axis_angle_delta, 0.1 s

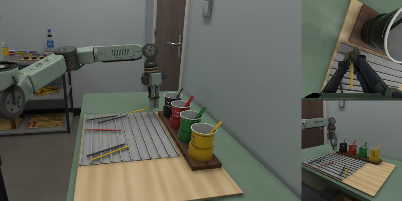R 764 238 67, 6 -14 -99, 39 -91 16, 7. Base. Camera 539 -736 455, 20 92 -35, 98 -20 4

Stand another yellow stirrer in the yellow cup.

position: 0.0 0.0 0.5; rotation: -0.99 -0.13 -0.02 0.1; gripper: 0.8
base: 0.0 0.0 0.0
